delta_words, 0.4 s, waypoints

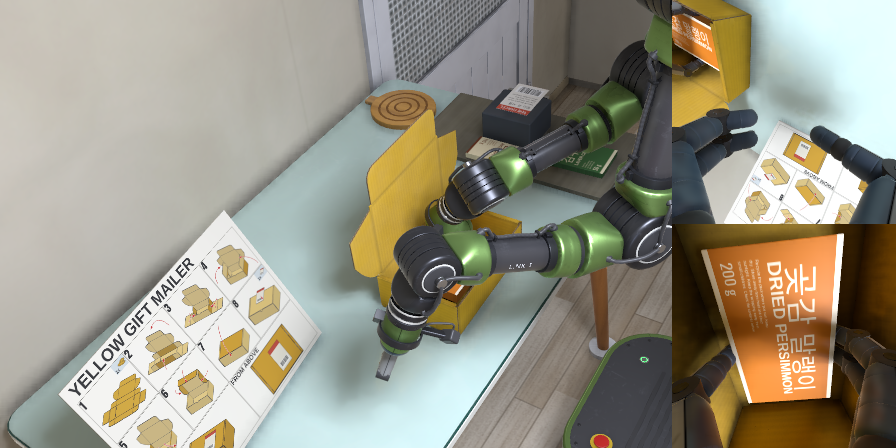R 68 1080 1094, 1 100 1, 81 -1 -59, 88, tips 0 -54 145, 12 52 147, -12 52 147. L -48 967 836, -16 83 53, -39 44 -81, 47, tips 0 33 129, 12 -32 131, -12 -32 131. Base. Camera 1114, -9 65 76, 99 14 0

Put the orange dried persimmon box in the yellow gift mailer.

R down 13 tipaway 0 close 15t500509500i500493500m500493500 L right 0 open 1t500500500i500500500m500500500 B500500500
